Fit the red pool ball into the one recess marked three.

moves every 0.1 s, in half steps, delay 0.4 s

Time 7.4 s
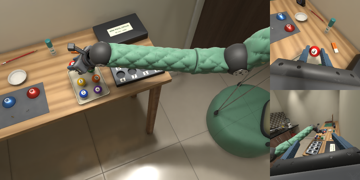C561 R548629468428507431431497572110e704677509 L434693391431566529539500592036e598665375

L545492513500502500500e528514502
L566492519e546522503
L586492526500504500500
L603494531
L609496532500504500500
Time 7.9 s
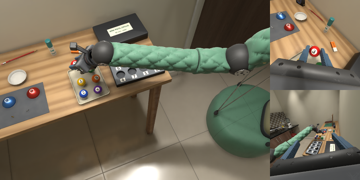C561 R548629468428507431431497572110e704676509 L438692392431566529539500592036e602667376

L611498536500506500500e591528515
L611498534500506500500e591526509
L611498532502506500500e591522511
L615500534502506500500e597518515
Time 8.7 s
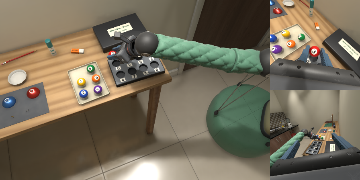C561 R549629468428507431431497572110e703677509 L481691406433566534545500589036e642679381

L594504527500504500500e573506463
L578504522e555504460
L561504516e542502471
L541504509e527498490
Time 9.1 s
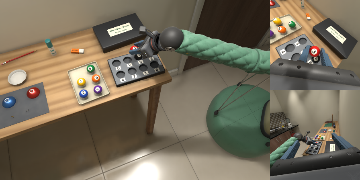C561 R549629468428507431431497572110e703676509 L504692412434567535547500588036e663681377

L525502506e516498503
L512500503e504498504
Le496500504
hold
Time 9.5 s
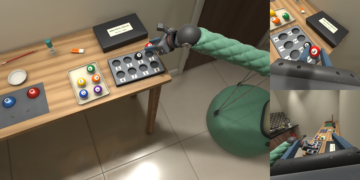C561 R549629468428507431431497572110e703676509 L517693416435567536548500588036e674682371

hold
hold
hold
L500498496
hold
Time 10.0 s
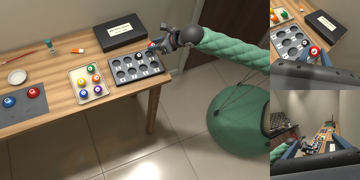C561 R549629468428507431431497572110e703676509 L519693417435567536548500587036e676681372

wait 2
L498502500
L494510500
L490524503
L490534503
L494536500
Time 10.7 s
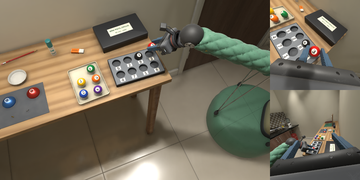C561 R549629468428507431431497572110e703676509 L518694417435567536548500587036e675681372

L498534498
L500526498e491502491
L502522500e491502491
L502512498e492500497
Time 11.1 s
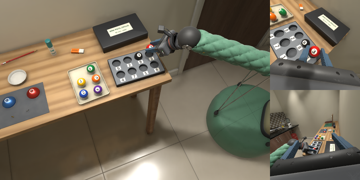C561 R549629468428507431431497572110e703676509 L516699418435567536548500587036e675682372

L502506500e492500503
L500502498e492500503
Le492500503
hold
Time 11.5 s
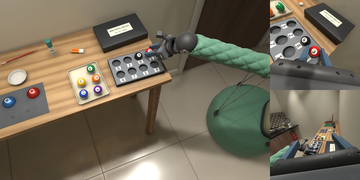C561 R549629468428507431431497572110e703676509 L516705418435567536548500587036e675682371

hold
L502498500502500500514
hold
hold
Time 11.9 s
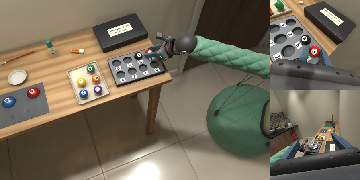C561 R549629468428507431431497572110e703676509 L516706418435567536548500587036e675682370

hold
L502496498
L504490496
L508482493
L513466491
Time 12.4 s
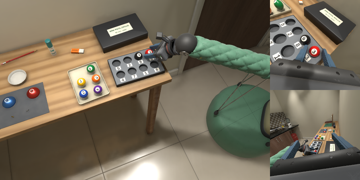C561 R549629468428507431431497572110e703676509 L516706418435566536548500587050e675682371

L519452489500500500508
L531438482e514500495
L542430475500500500520e521500486
L548428470
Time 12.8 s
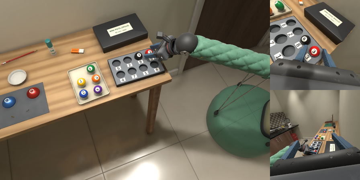C561 R549629468428507431431497572110e703676509 L517704417435566536548500587050e676681371

L546434473500500500507
L540448477
L533458482500500500503e513498489
L523474486e507500487
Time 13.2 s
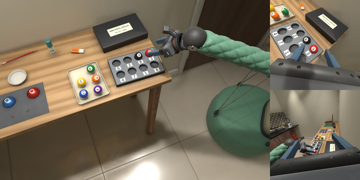C561 R549629468428507431431497572110e703676509 L524691413435566536548500588070e682681369

L513484489e502500494
L506492494e498500500
Le494500500
hold
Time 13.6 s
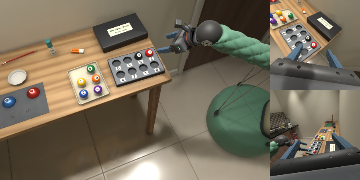C561 R549629468428507431431497572110e703676509 L532681409435567536548500588080e687681367

hold
hold
hold
hold
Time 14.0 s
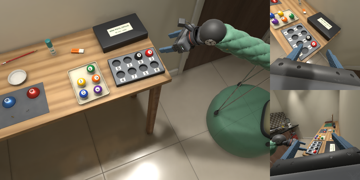C561 R549629468428507431431497572110e703676509 L533680408435567536548500588080e687680366

hold
hold
hold
hold
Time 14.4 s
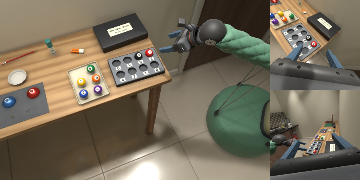C561 R549629468428507431431497572110e703676509 L533680408435567536548500588080e687680366

hold
hold
hold
hold
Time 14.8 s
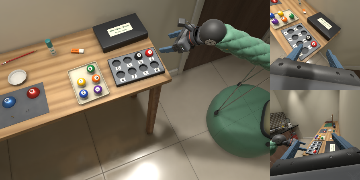C561 R549629468428507431431497572110e703676509 L533680408435567536548500588080e687680366

done
